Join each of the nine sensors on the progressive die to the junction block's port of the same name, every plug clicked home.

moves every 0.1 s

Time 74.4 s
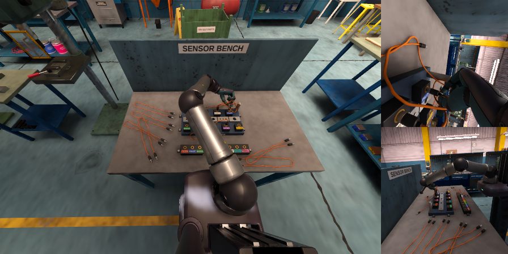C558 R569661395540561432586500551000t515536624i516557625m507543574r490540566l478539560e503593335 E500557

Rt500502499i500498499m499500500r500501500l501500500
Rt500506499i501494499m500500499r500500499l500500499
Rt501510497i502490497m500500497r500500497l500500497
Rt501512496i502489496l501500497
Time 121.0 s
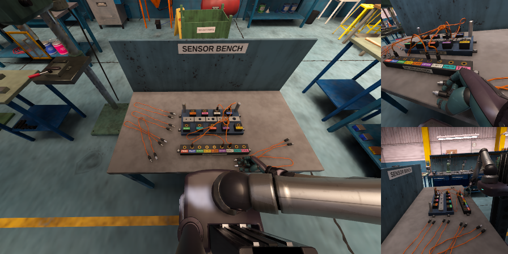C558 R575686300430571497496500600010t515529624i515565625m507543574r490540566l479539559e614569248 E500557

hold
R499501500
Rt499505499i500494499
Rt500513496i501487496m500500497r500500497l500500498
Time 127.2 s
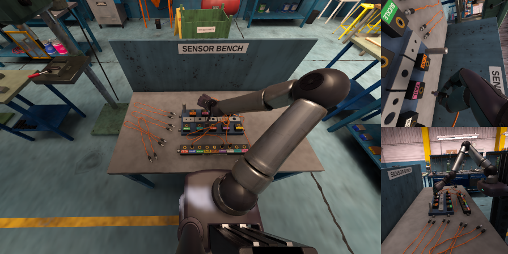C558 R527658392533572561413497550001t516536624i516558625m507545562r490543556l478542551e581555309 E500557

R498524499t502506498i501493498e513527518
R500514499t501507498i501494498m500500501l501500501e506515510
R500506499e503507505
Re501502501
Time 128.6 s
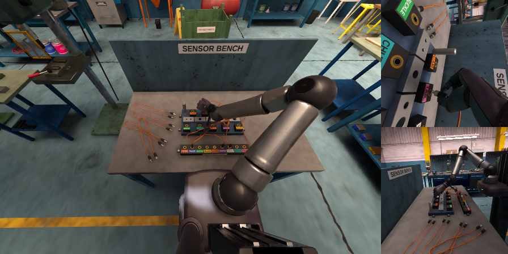C558 R527664392533571563413497549002t517535624i516559625m507545563r490543556l478542551e585561313 E500557

hold
R499500499501500497500
R499501499501500494500
R498502499502500492500
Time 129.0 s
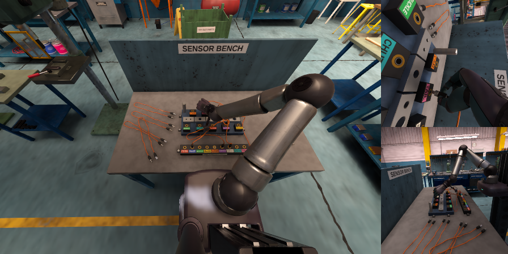C558 R527664392535569563413500549002t516535624i516559625m507545563r490543556l478542551e583561314 E500557

R498502499502500491500
R498501499503500491500
R498501499503500492500
R499501498502500494500
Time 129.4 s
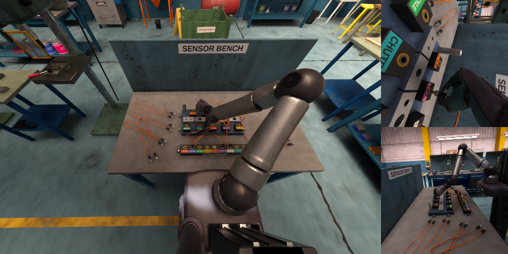C558 R526665392542563565413507549002t516535624i516559625m507545563r490543556l478542551e577559317 E500557

hold
hold
hold
hold
R500500499502500501500
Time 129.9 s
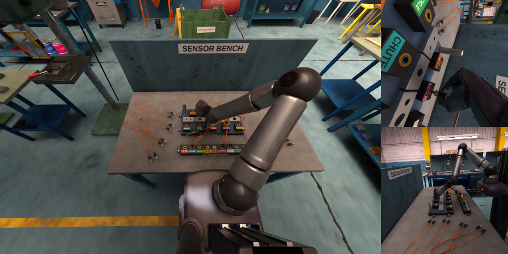C558 R526665392543562566413508549002t516535624i516559625m507545563r490543556l478542551e575558317 E500557

R500501499504500501500
R501502498
R501502499
R501502499
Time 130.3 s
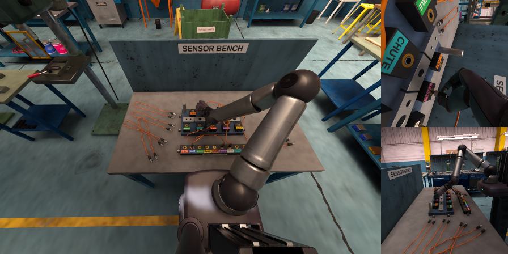C558 R526666392542560568413506549002t516535624i516559625m507545563r490543556l478542551e577560318 E500557

R500503499e505506503
R500503499501500501500e507508503
R501503499501500503500
R501503499502500504500
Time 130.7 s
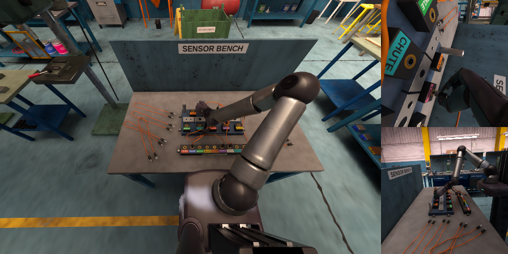C558 R526667392542560568413504549002t515535624i516559625m507545563r490543556l478542551e579563319 E500557

R501503499502500504500t500509497i501491497
Rt501510497i502489496
Rt502512497i502487496
R500502499t503513496i503486495
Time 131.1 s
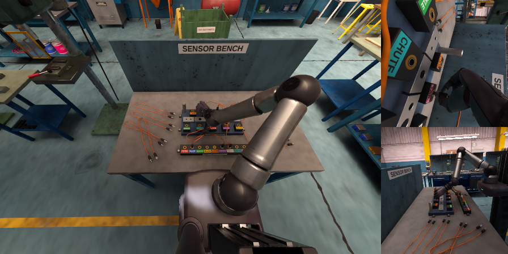C558 R526667392540560569413500550001t514535624i516558625m507545563r490543556l478542551e581565319 E500557

Rt503515495i503485494
Rt503516495i503484494
Rl500500499
R501502498500500501500t504523491i503478490
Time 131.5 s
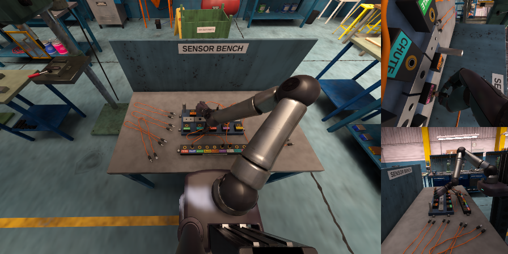C558 R526667392540560569413500550001t514536624i517558625m507545563r490543556l478542551e581565320 E500557

R502504497502500503500t505525489i504475488
R503506497503500506500t505526488i504473487
R505508497504500507500
R505508497503500507500t507525489m500500499
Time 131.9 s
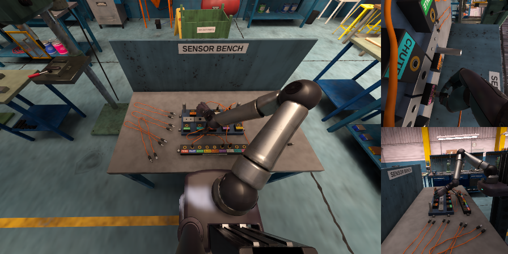C558 R527668392536559572413493549000t513538623i516558625m507545563r490543556l478542550e586569320 E500557

R504509497503500507500
R503508498502500505500
hold
hold
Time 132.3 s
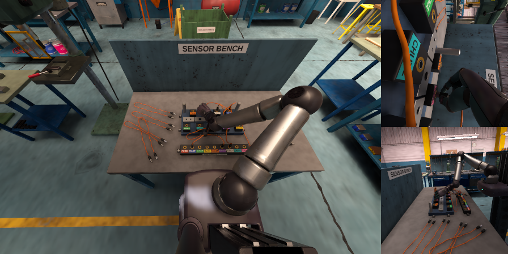C558 R527669392533559574414487549000t513538623i516558625m507545562r490543556l478542550e590574319 E500557

Rt508523490i505476489
Rt508518493i504481492m499500501l500500501
Rt507512496i502486495m499500502r500500501
Rt507506498i500492497m500499503r500499502l501499502
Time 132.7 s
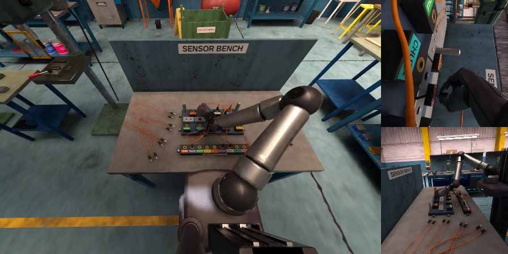C558 R527669391533559574414487549000t514538623i517557625m506545564r490543557l478542551e591575319 E500557

R501502500497500496500t506504499i498494498m500499504r500499503l501499503
R500499501495501492500m500499504r500499504l501499504
R500496501494501489500t501503499m500500504
R500495501494501490500r500499502
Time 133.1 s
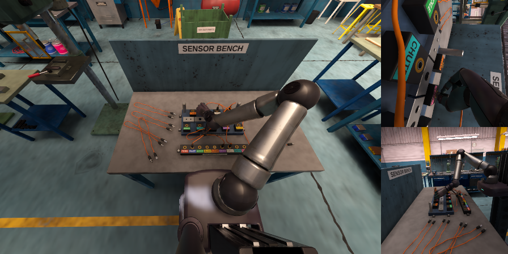C558 R527669391538560570413497549000t519538623i516557625m506544568r490542561l479540555e585570320 E500557

R501496500496500493500t499503499m500500502
hold
Rr500500501
Rt498503499l500500501
R501498500
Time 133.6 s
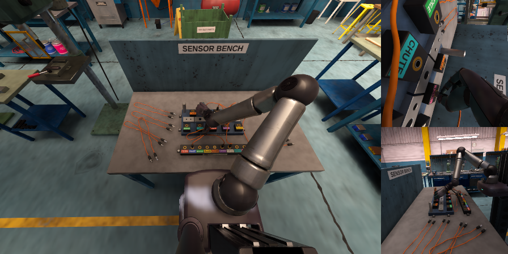C558 R527669391540560569413502549000t519539623i516557625m506543570r490541562l479540556e580565320 E500557

Re502501500
Rt498502499
Rt497503499
hold
Rt499501500i501497499
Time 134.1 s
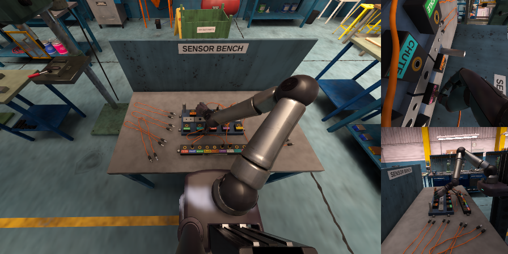C558 R526669391540560569413502549000t519538623i517557625m506544570r490541562l478540556e581566320 E500557

Rt501500500i500501500
Rt500498500i499502500
Rt500496500i499504500
Rt499495500i499504500
R501499499
Ri500502500
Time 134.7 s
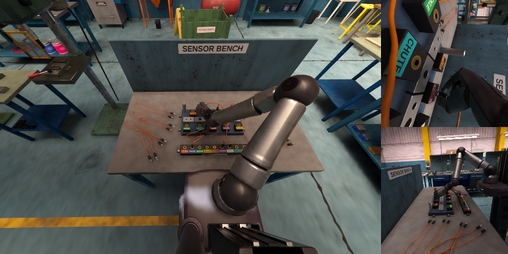C558 R527668391541560569413502549003t519534623i516561625m506544570r490541562l478540556e581565320 E500557

Rt499498500i500502500m500500501r500500501l500500501
R498495496t498497501i500502501m500500502r500500502
R495488490t497497501i499502501m500500502l500500502
R493476484498499499500t498497501i500502501m500500502r500500502
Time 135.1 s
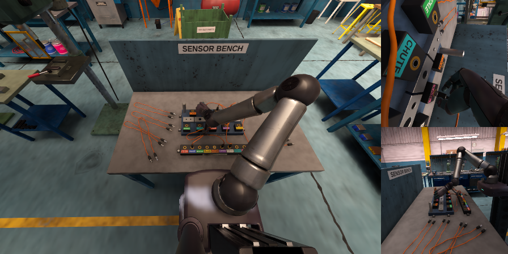C558 R526668391541560569413502549007t517531624i516563625m506544571r490541564l478540557e580564319 E500557

R494463481494498497500i500501500m500500502e480454467
R499452480490496495500t499499500m500500502r500499501l500499501e470437448
R506444480486495494500r500499501
R514445474485494493500
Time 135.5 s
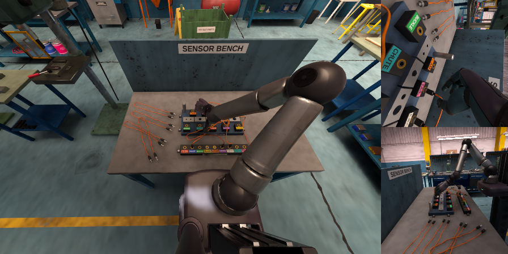C558 R526654384541564564412511545010t515529624i516565626m507543574r490540566l478539559e571545304 E500557

R522452466484494493500l501500500
R530465457484494494500
R536478451485495494500
R541489448485495495500e478484443
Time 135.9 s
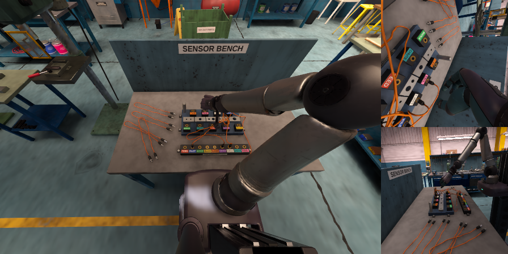C558 R534640371542572555410525536010t515529624i516565626m507543574r490540566l479539559e557530278 E500557

R542496446486495496500e475489451
R543499446487496498500e467492458
R542500446488496500500
R541500446489496502500
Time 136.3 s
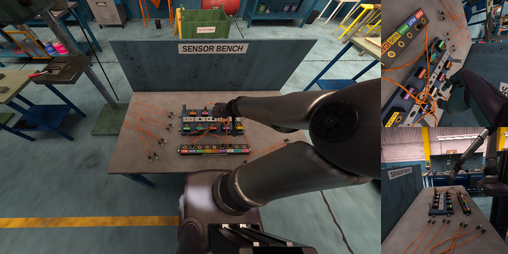C558 R546639356542577547410532528010t515529624i516565626m507543574r490540566l479539559e547526263 E500557

R541499446489495504500
R542499446489495506500
R543501446490496507500
R542509448490496509500
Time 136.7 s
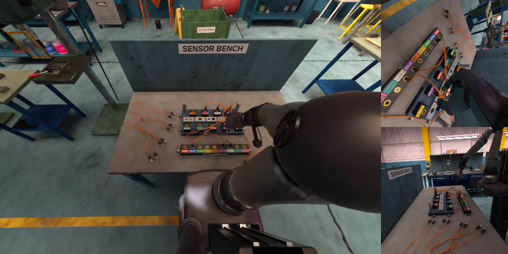C558 R559639338536585540407531518010t515529624i516565626m507543574r490540566l479539559e536526259 E500557

R541519450490495511500
R536532456489494513500e573505505
R531544464489494514500e596514505
R524553474489494514500
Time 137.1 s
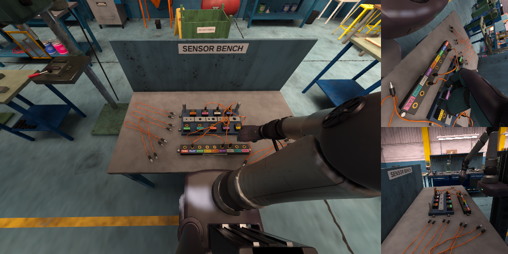C558 R571646322522592532403520510010t515529624i516565626m507543574r490540566l479539559e555527261 E500557

R518558482489494514500
R512557488490494513500
R508550492491495510500
R504540495494497507500
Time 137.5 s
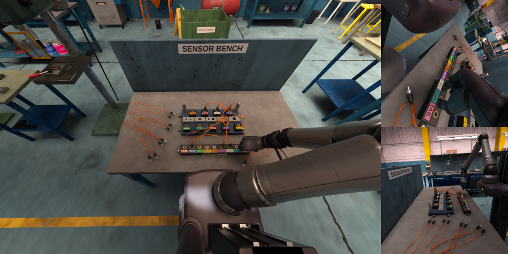C558 R576667315503598520400503501010t515529624i516565626m507543574r490540566l479539559e586540266 E500557

R502530497
R500520498499499501500
hold
hold
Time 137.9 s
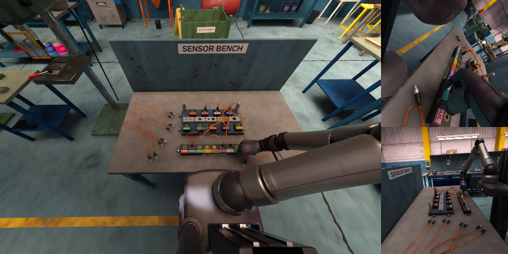C558 R577675314499598517400500499010t515529624i516565626m507543574r490540566l479539559e595547269 E500557

hold
R500500499
hold
R500498499
R499490500
R499478500
